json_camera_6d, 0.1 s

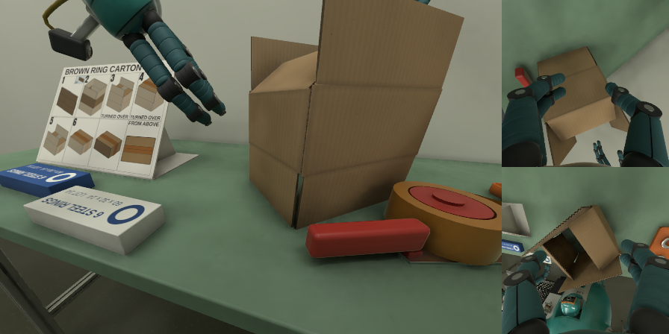R 224 -292 288, -22 90 37, 96 26 -8, 112, tips 0 -68 145, 12 60 147, -12 61 147. L -62 -98 234, 49 53 69, -24 -69 69, 59, tips 0 39 146, 12 -38 147, -12 -38 147. Base. Head -8 22. Camera 174, 0 -93 -37
{"right": {"position": [0.224, -0.292, 0.288], "rotation": [0.165, -0.338, 0.927, 0.962, 0.261, -0.076], "gripper": 0.112, "thumb": [0.000, -0.068, 0.145], "index": [0.012, 0.060, 0.147], "middle": [-0.012, 0.061, 0.147]}, "left": {"position": [-0.062, -0.098, 0.234], "rotation": [-0.837, 0.504, 0.214, -0.236, -0.685, 0.689], "gripper": 0.059, "thumb": [0.000, 0.039, 0.146], "index": [0.012, -0.038, 0.147], "middle": [-0.012, -0.038, 0.147]}, "base": [0.000, 0.000, 0.000], "head": [-0.139, 0.384]}

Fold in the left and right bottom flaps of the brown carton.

{"right": {"position": [0.281, -0.281, 0.300], "rotation": [0.328, -0.193, 0.925, 0.879, 0.421, -0.224], "gripper": 0.094, "thumb": [0.000, -0.059, 0.145], "index": [0.012, 0.048, 0.147], "middle": [-0.012, 0.049, 0.147]}, "left": {"position": [-0.052, -0.089, 0.234], "rotation": [-0.832, 0.511, 0.217, -0.240, -0.684, 0.689], "gripper": 0.060, "thumb": [0.000, 0.039, 0.146], "index": [0.012, -0.038, 0.147], "middle": [-0.012, -0.038, 0.147]}, "base": [0.000, 0.000, 0.000], "head": [-0.138, 0.384]}
